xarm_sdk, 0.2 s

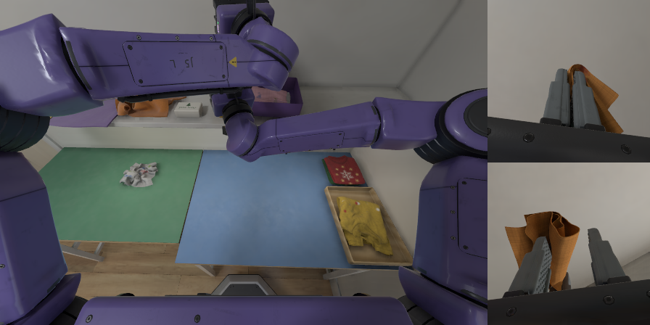R 571 59 582, 86 31 41, -34 94 0, 44. L 594 33 706, 90 32 27, 34 -94 0, 7. Base. Head 0 50. Camera 127 0 740, 64 0 -77, 0 -100 0
right.set_servo_cartesian([570.5, 58.7, 582.3, -0.5, 65.8, 19.6])
right.set_gripper_position(396)
left.set_servo_cartesian([593.5, 32.5, 705.9, -0.1, -74.0, -160.2])
left.set_gripper_position(62)
base.move(0.0, 0.0, 0.0)
head.move(0.0, 50.0)

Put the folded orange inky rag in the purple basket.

right.set_servo_cartesian([585.8, 64.1, 591.3, -0.6, 65.9, 19.6])
left.set_servo_cartesian([593.5, 32.3, 706.0, 0.1, -74.0, -160.3])
left.set_gripper_position(42)
